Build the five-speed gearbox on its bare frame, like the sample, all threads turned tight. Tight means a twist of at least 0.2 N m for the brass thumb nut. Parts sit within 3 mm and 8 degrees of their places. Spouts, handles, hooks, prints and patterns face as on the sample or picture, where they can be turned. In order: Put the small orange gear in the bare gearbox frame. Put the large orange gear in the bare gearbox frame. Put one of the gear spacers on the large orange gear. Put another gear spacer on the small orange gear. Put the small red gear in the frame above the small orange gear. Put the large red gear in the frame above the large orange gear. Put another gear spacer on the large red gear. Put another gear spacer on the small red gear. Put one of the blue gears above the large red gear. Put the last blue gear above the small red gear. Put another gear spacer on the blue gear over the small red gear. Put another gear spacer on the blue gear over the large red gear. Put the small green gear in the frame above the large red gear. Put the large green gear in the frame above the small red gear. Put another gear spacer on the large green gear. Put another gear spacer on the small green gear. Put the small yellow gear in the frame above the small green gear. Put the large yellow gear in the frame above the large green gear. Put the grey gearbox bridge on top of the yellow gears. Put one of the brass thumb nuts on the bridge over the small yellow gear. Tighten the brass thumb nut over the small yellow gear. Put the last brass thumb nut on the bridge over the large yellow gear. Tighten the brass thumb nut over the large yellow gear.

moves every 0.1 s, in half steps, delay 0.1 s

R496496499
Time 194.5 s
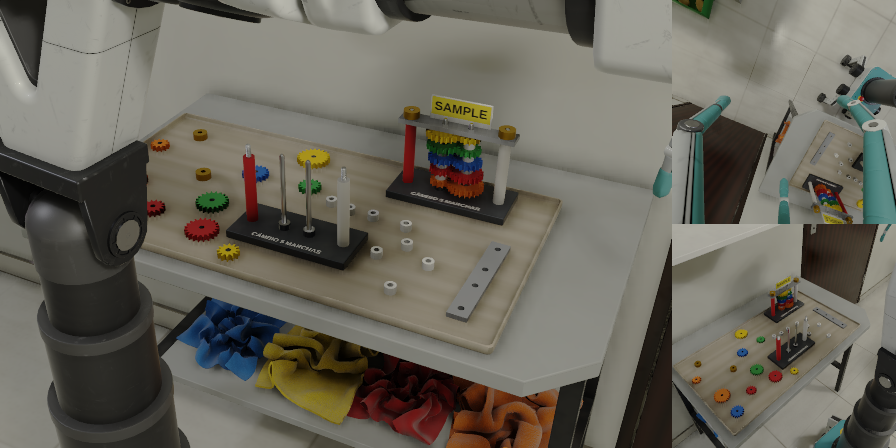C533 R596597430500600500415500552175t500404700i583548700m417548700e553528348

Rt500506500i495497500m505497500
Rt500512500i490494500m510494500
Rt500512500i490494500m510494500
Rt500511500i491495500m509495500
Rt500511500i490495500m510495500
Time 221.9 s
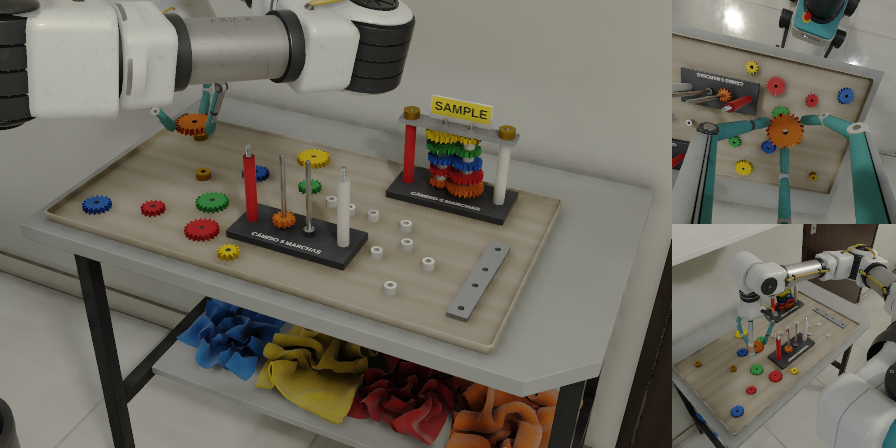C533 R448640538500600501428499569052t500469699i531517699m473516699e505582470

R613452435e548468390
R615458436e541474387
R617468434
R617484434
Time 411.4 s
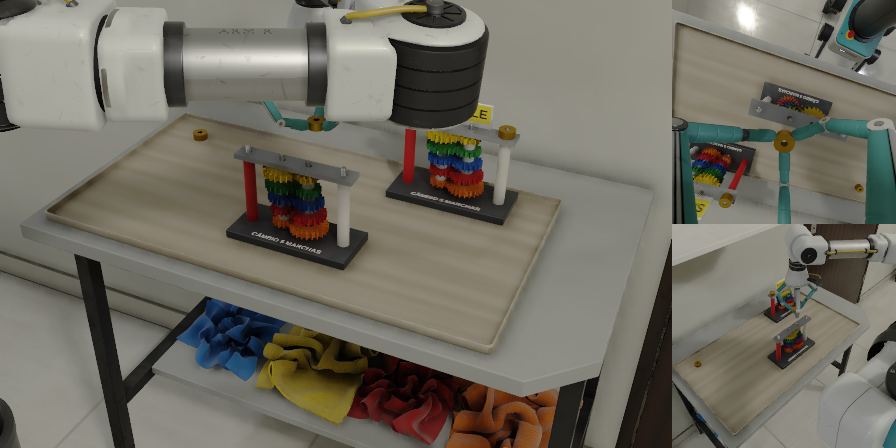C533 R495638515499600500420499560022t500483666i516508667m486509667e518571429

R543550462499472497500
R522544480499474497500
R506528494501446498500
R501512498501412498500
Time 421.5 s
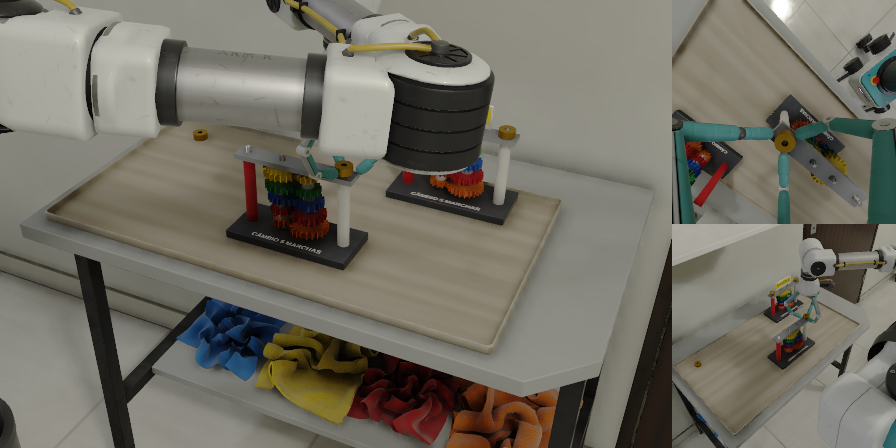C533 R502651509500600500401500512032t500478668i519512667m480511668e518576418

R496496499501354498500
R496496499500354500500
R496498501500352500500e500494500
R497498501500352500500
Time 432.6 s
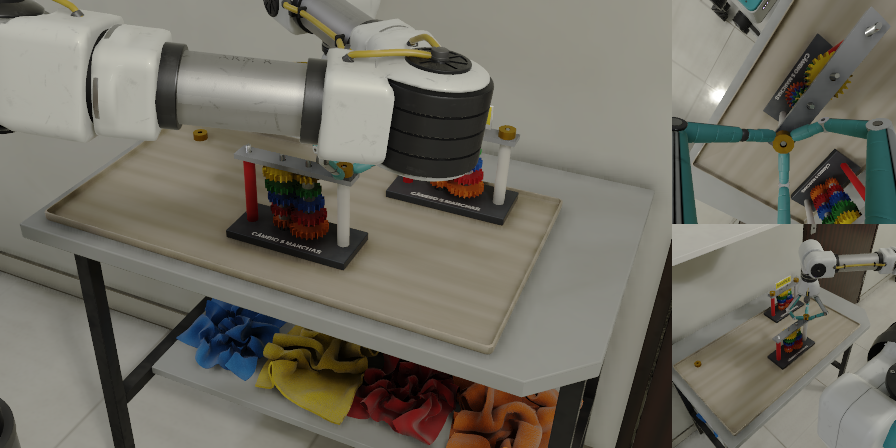C533 R502652509500600501543499590021t500482666i515507666m485508666e518578418

R498496499500648500500
R498496499500648500500
R498496499500648500500e500500500
R498496499500646500500
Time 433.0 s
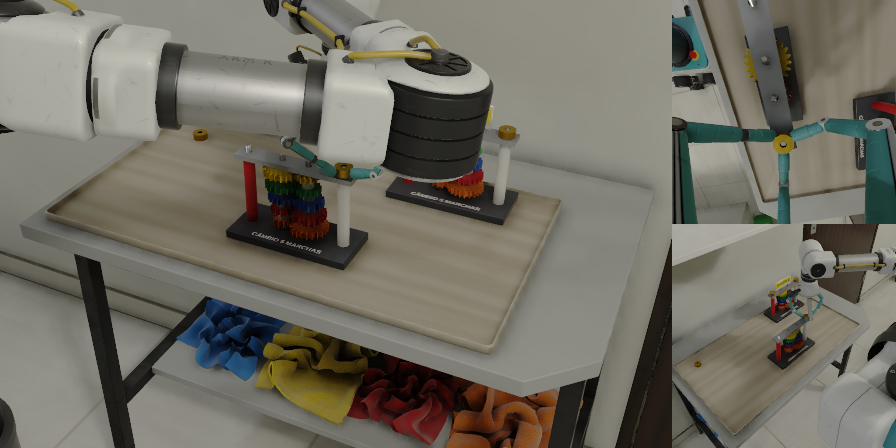C533 R502652509500600500596500529021t500482666i515507666m485509666e517578418

R497496501500646500500
R497496501500646500500i492499497m506495496
R497496501500640500500
R498496499500602500500
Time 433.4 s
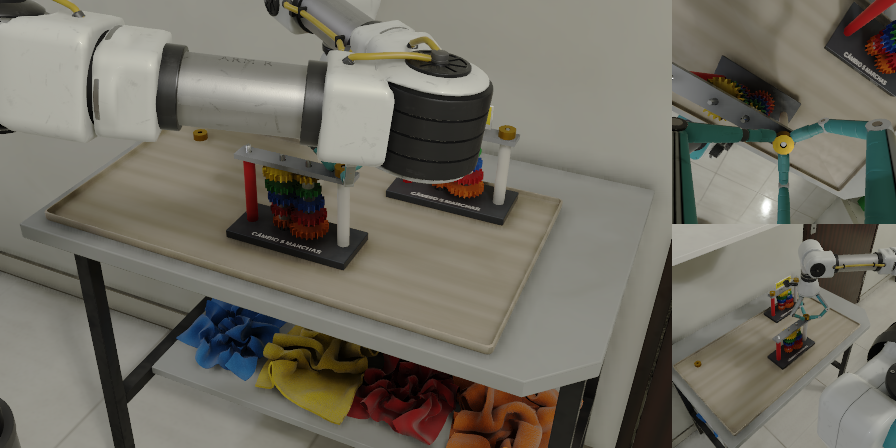C533 R502652509500600500587500450022t500483666i514508666m484509666e518579418

R498496499500558500500
hold
Rt500502499i497499498m505496497
hold
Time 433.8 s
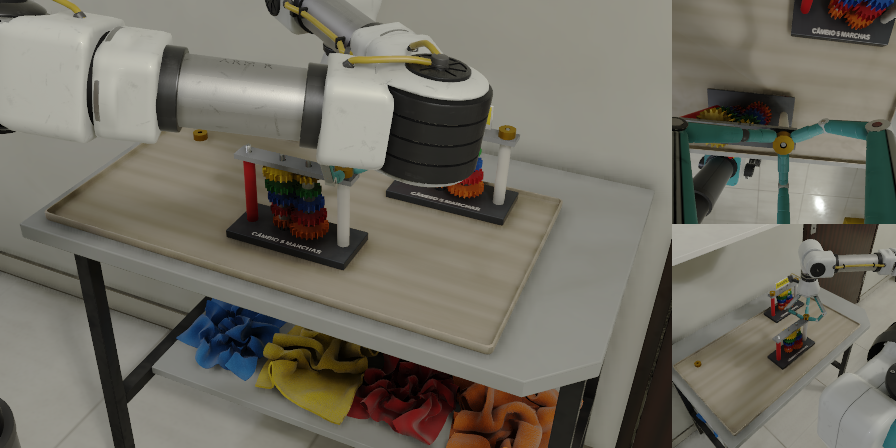C533 R502652509500600500564500423022t500483666i514509666m484509666e517579418

hold
Rt500501500i498499499m503498499
R498496499500492500500t500501500i499500500m501500500
R498496499500454500500t500499500i500501500m499500500e501490498
R496496499500410500500t500498500i501501500m499501500
R496494499500376500500t500498499i502501499m498501499
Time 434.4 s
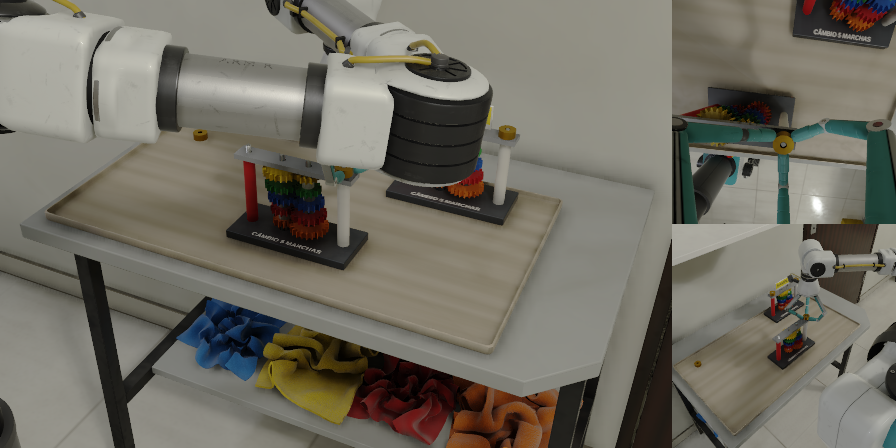C533 R502652509500600500569500428024t500482666i514509667m482509667e517579418

R496496499500360500500t500498499
R498496499500356500500t500499500i502501500m499501500
R498498499500354500500t500499501i503501501
R497496501500352500500t500499502m500501501e501494498
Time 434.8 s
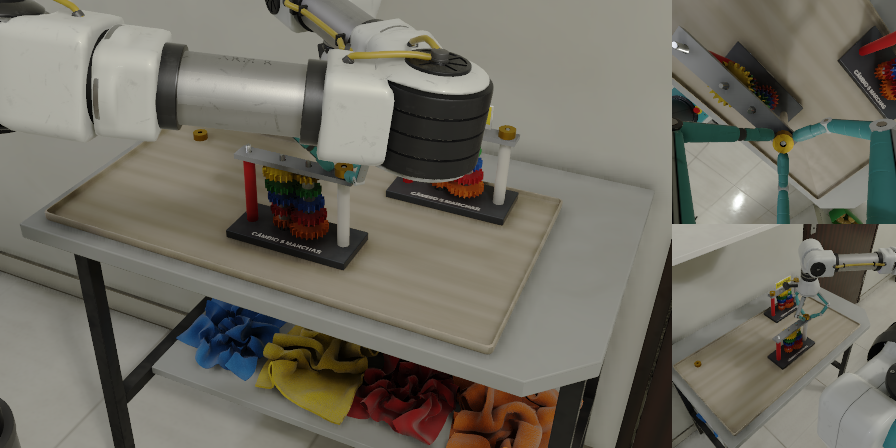C533 R502651509500600500600500492028t500479666i516510666m481510666e518578418

R496498499500352500500t500499501i502501501
R498496499500352500500t500499501
R498498499500354500500
R498498499500354500500e501492498
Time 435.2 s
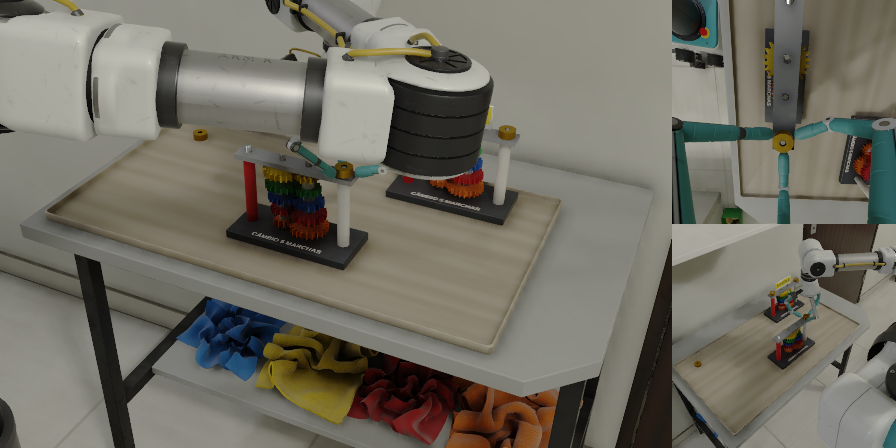C533 R502651509500600500573500568031t500478667i519512667m481511667e518578418

R496498501500354500500
R496496501500352500500
R496496499500352500500
R498498499500352500500
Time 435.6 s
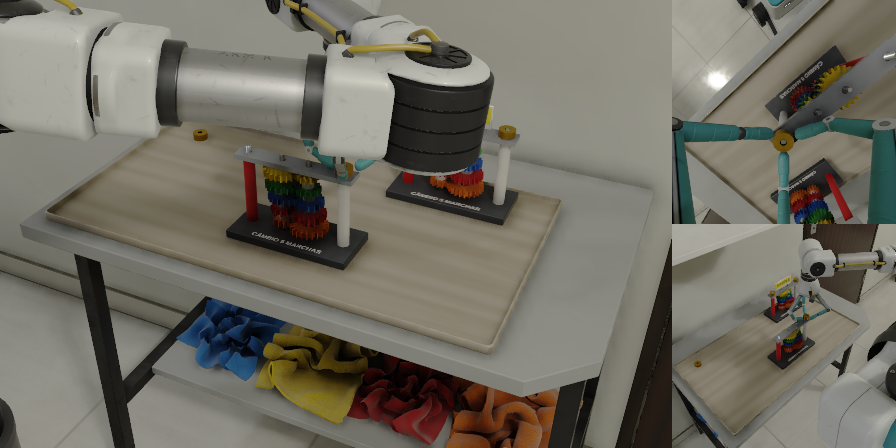C533 R502651509500600500500500600032t500478668i519512667m481511667e518577418

R498498499500354500500
R498498499500354500500e501494498
R498496499501354498500
R498496499501352498500
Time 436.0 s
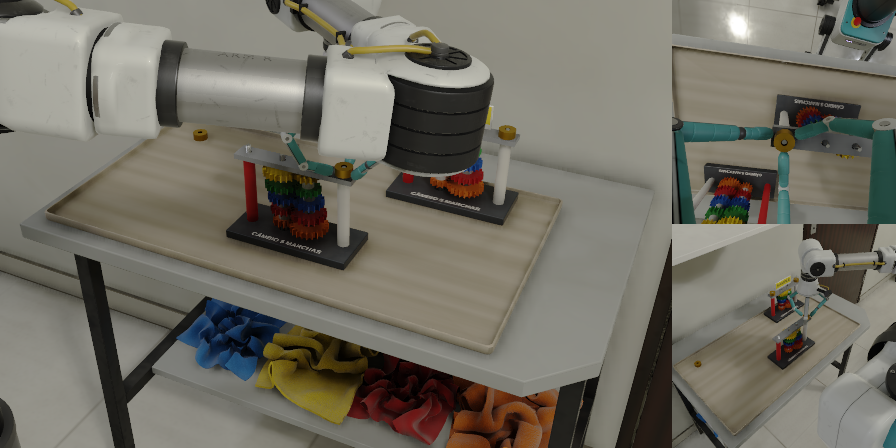C533 R502651509500600500426500567032t500478668i519512667m481511667e518577418

R496496499500352500500
R498498499500352500500
R497498501500354500500e500498494
R498498499500354500500
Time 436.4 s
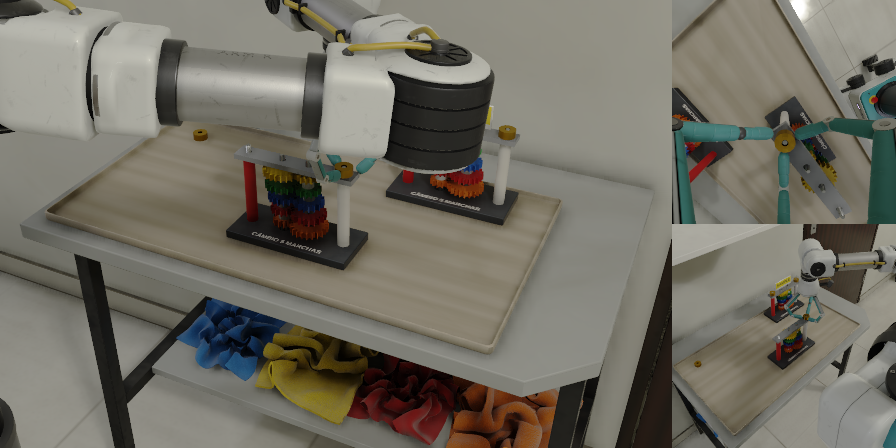C533 R502651509500600500400500491032t500478668i519512667m481511667e518576418

R496496499500354500500
R496498499500352500500e501492498
R498498499500352500500
R498498499500352500500
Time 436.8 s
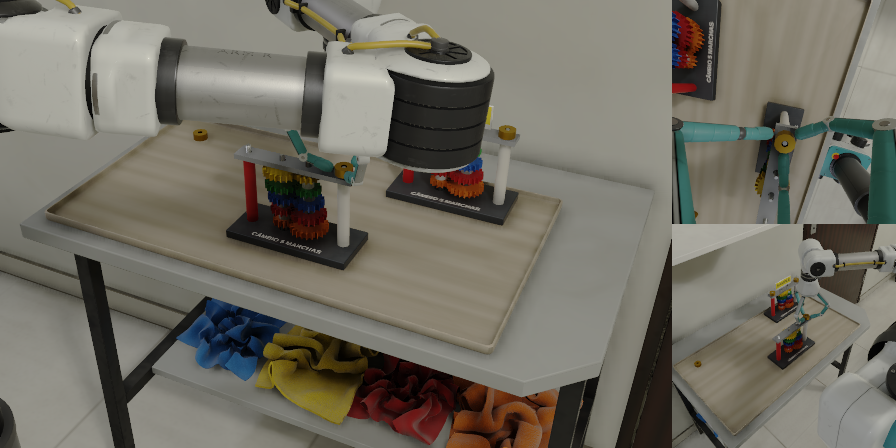C533 R502651509500600500439500421032t500478668i519512667m481511667e518576418

R496500499500360500500
R496500499500400500500
R496498501500444500500
R498498499
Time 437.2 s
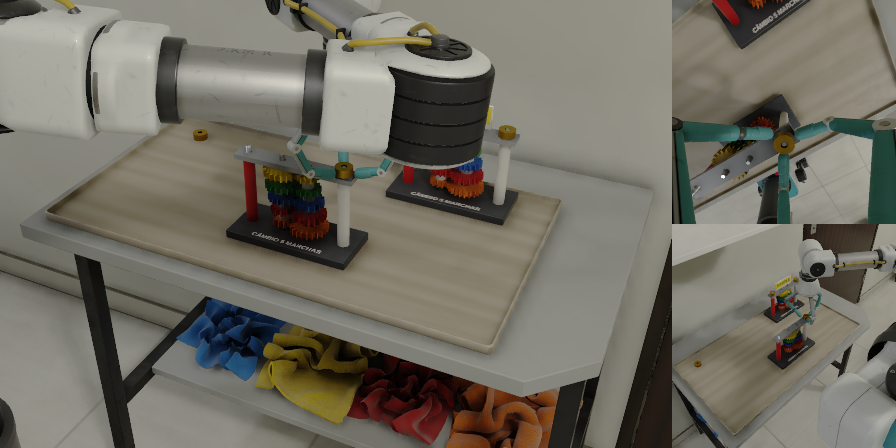C533 R502651509500600500511500401032t500478668i519512667m481511667e518575419

hold
R498498499
hold
Rt500505500i496497500m504498500
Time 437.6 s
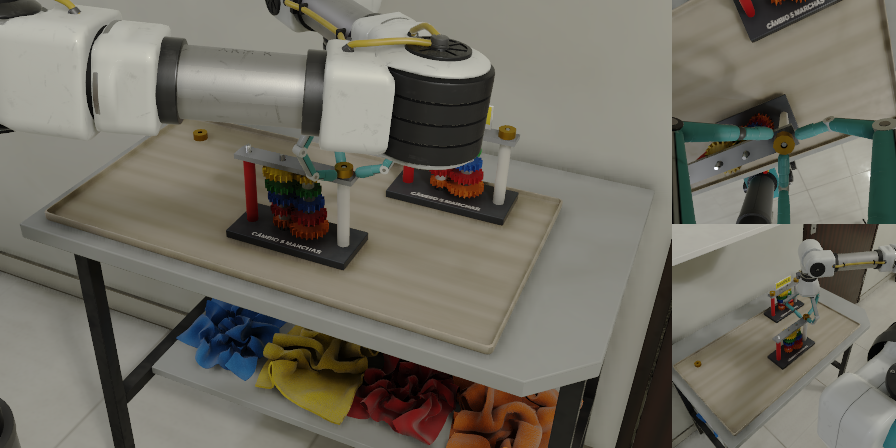C533 R502652509500600500521500402032t500478668i519512667m481511667e518575419

hold
Rt500501500i500499500m501500500
Rt500501498i498499498m503499498
R498498499500526500500t500504497i495497497m506497497
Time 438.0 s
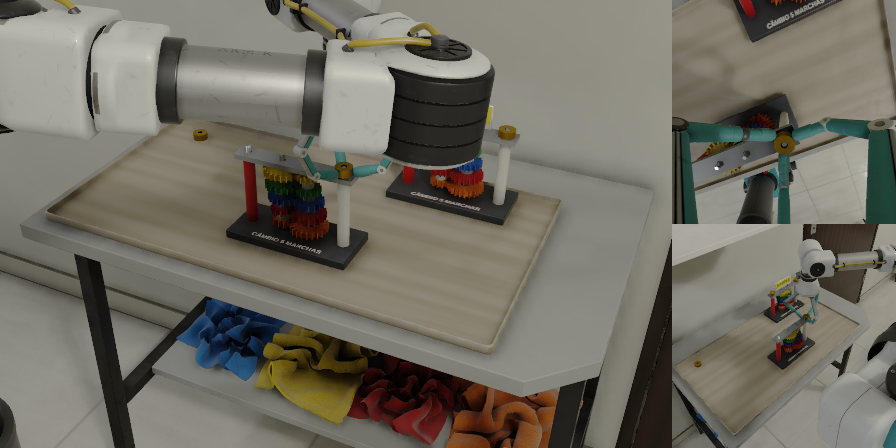C533 R502652509500600500521500402026t500481668i517510667m483510668e518575419

R498498499501568498500t500506497i494496497m507496496
R498496499501610498500t500503498i496498498e500498494
R498496499501632498500t500502499i496499498m505496497
R498496499502642501500
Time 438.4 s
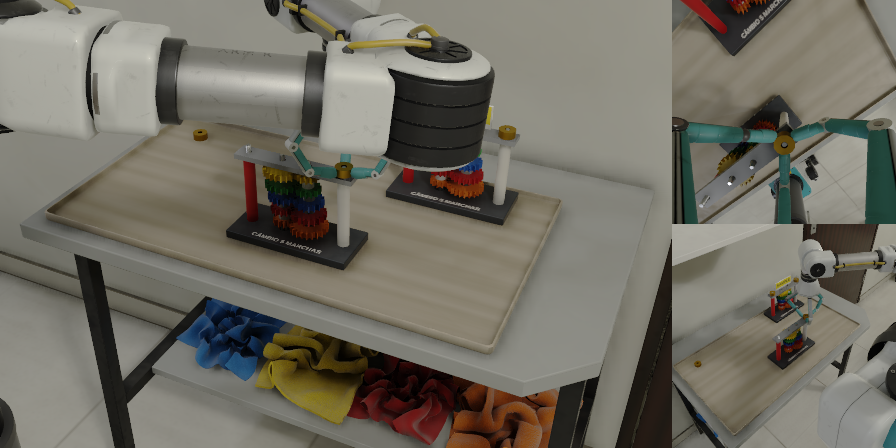C533 R502652509500600500482500402022t500483666i515508666m485510666e518576418

R497496501502646501500t500503498i494498497m505496497
R497496501500648500500t500504498m506495497
R497496501500648500500t500505497i493497496m507494496e500500500
R497496501500646500500
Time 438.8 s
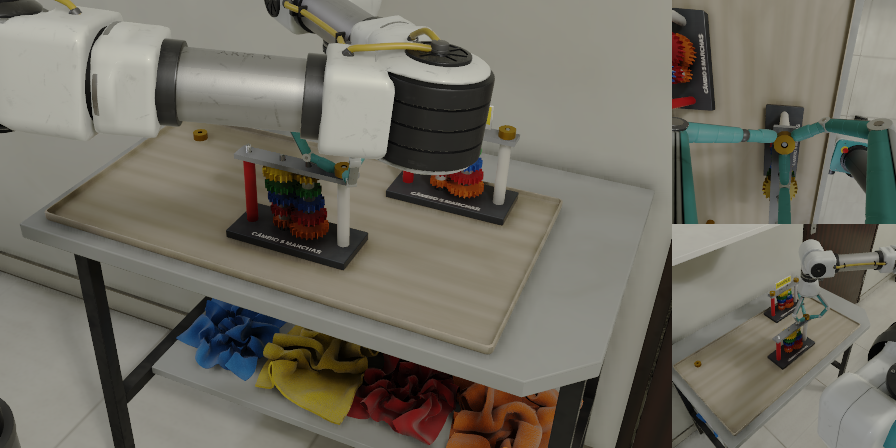C533 R502652509500600500416500446022t500484665i516508666m485510666e518576418

R497496501500646500500t500504498i492497496
R497496501500646500500
R497496501500648500500
R497496501500648500500e500500500
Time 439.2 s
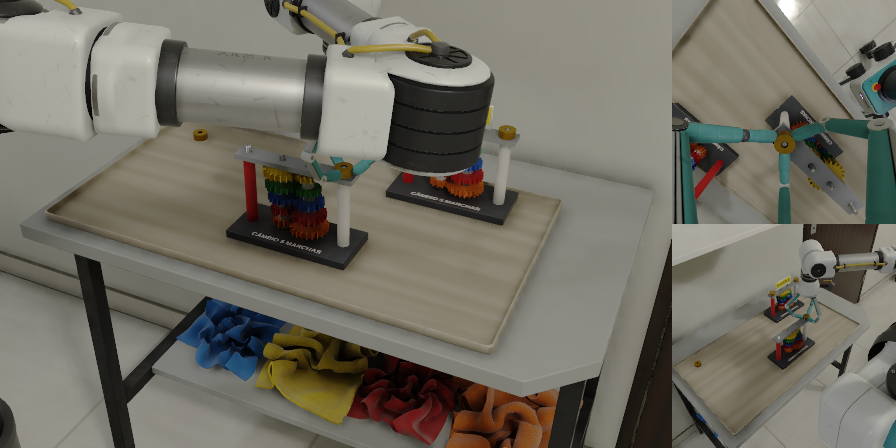C533 R502652509500600500403500525021t500484665i516508666m485509666e518577418

R497496501500648500500
R497496501500646500500
R497496501500646500500
R497496501500648500500
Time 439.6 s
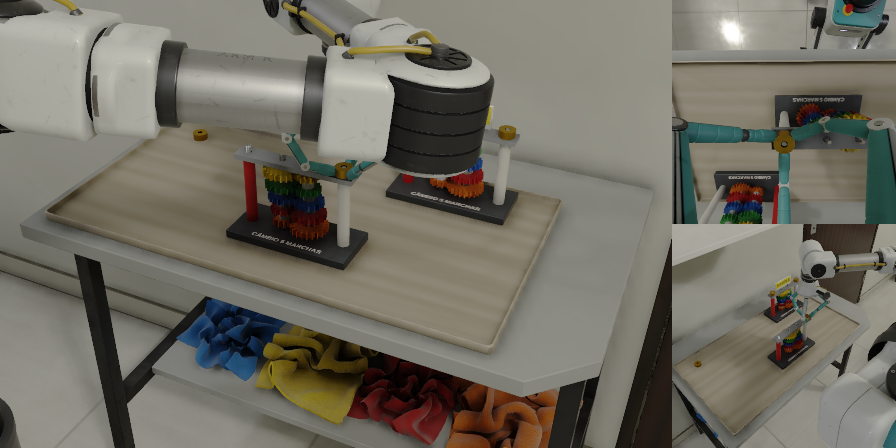C533 R502652509500600500453500588021t500483665i516508666m485509666e518577418

R499496502500648500500e501500498
R499496502500648500500
R499496502502646501500
R499496502502648501500
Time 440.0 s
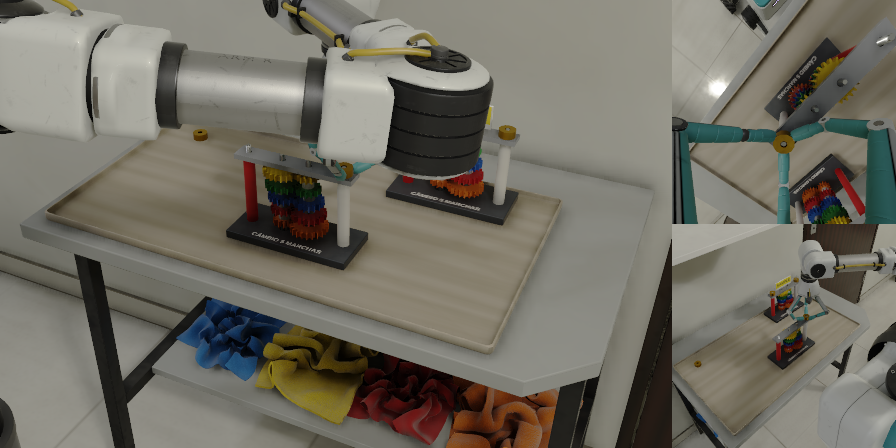C533 R502652509501600500533500594021t500483666i515507665m485508666e518578418

R497496501502648501500e499500496
R498496499499648502500
R498496499499646502500t500506497i493499497m506497497
R498496499500646500500
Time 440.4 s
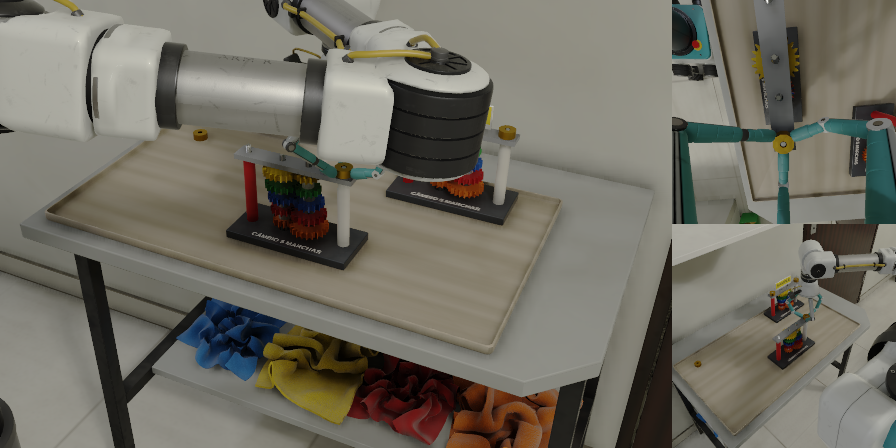C533 R502652509500600500592500539021t500482666i515507665m485508666e518578418

R497496501500646500500
R498496499500648500500e499504496
R498496499500648500500m507496496
R498496499500624500500
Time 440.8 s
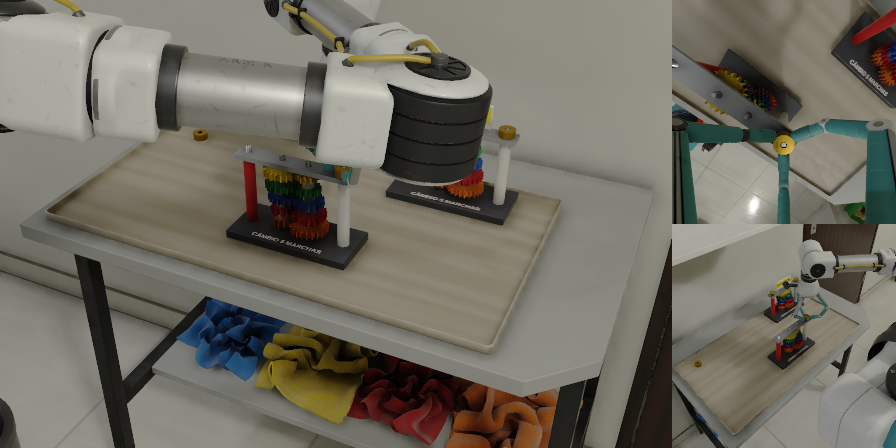C533 R502652509500600500591500459021t500483665i515508665m484509667e517579418

R498496499500578500500
Rt500504499i495499498m506496497
Rt500502499i496499498m504497497
R498496499500504500500
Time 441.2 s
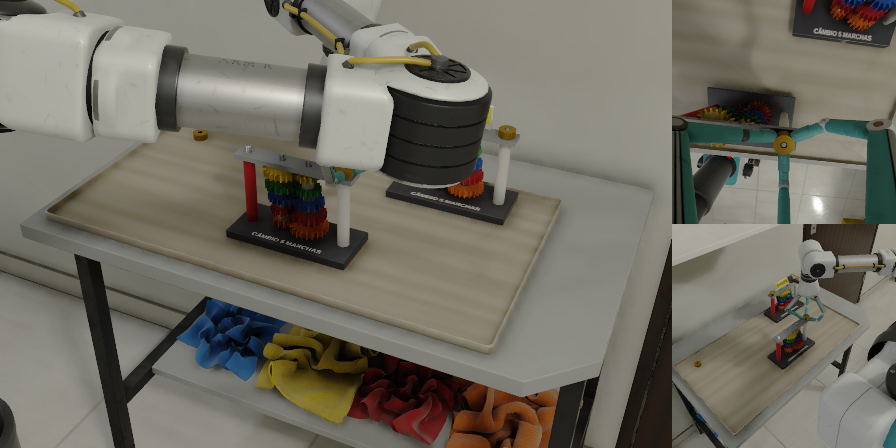C533 R502652509500600500565500424022t500483666i515508666m484509667e517580418

Ri496499498
hold
Rt500502499i497499499m504498498
Rt500501500i499500500m501499500
R498496499500492500500t500499500i501500500m499500500
R498496499500454500500i501501500m499501500e501492498
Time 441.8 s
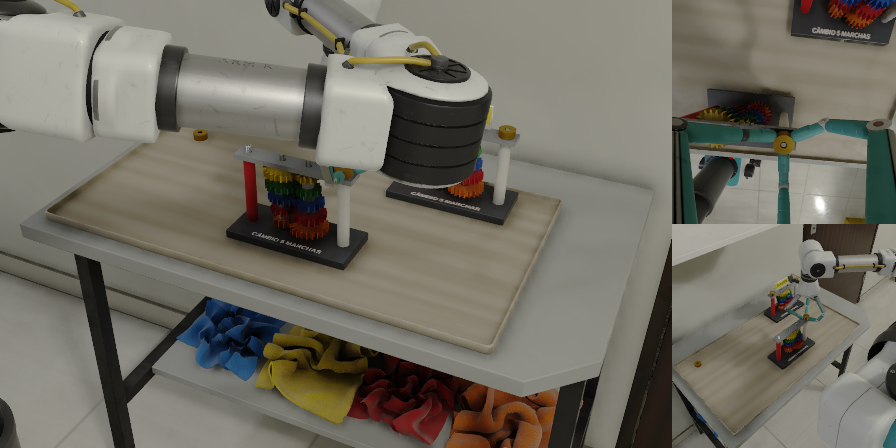C533 R502652509500600500564500423023t500482666i515508666m484509667e517580418

R498496499500410500500t500498500i502501500m499501500
R498496499500376500500t500498500i502501500m498501500
R496496499500362500500t500498500
R496496499500356500500
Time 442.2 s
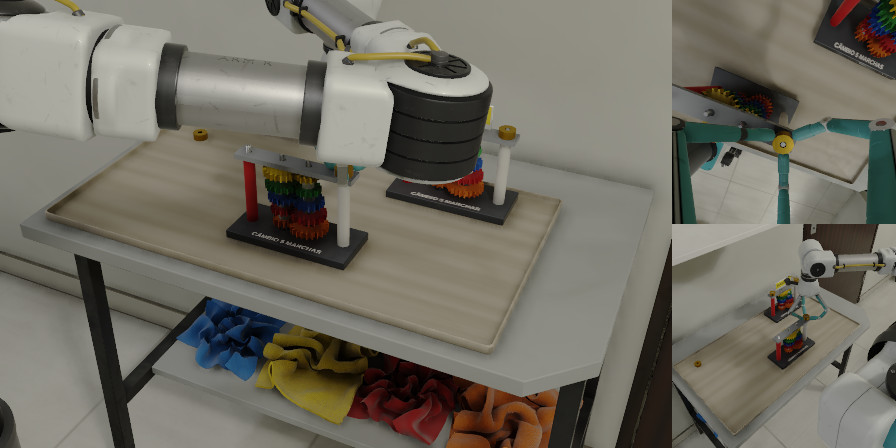C533 R502652509500600500589500454027t500480666i517509666m482510667e517579418

R496496501500354500500t500499500i501501500m500501500e501494498
R496498501500352500500t500499501i502501501m500501500
R498498499501354498500t500499501i502501501
R498498499500354500500t500499501i501501501
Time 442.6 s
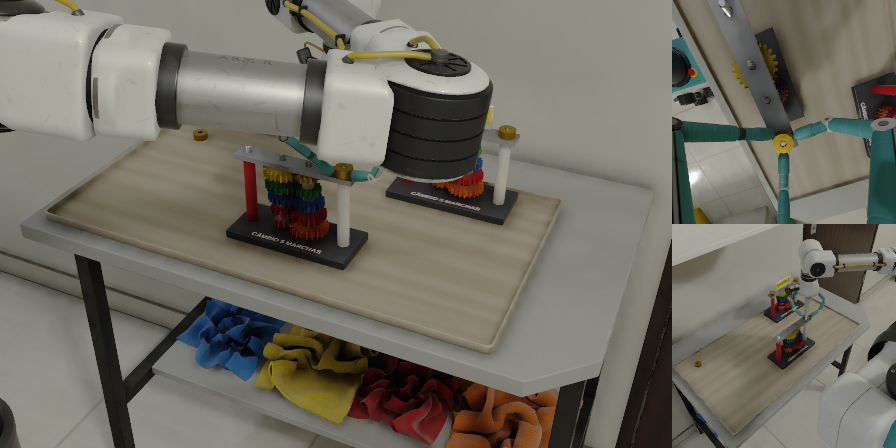C533 R502651509500600500595500533030t500478666i519510667m481511667e517578418

R498496499500354500500e501494496
R498496499500352500500
R497496501500352500500
R498498499500354500500
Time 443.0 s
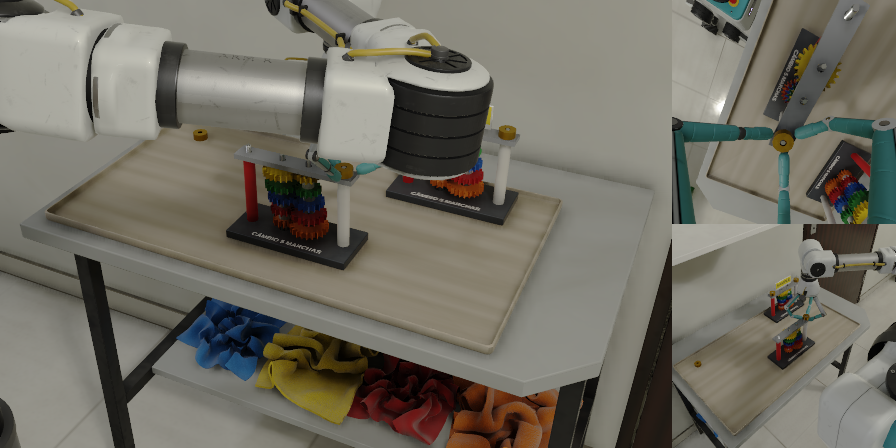C533 R502651509500600500540500592032t500478667i519511667m481511667e518577418

R498498499500354500500
R496498499500354500500e500492500
R496498499501354498500
R498496499501354498500
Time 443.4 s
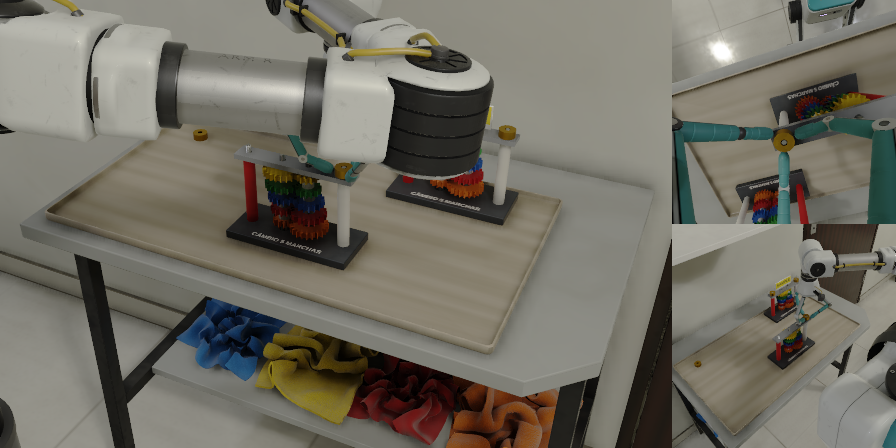C533 R502652509500600500460500592032t500478667i519511667m481511667e518577418

R498498499501354498500
R498498499500352500500
R496498499500352500500
R496498499500352500500e500494500
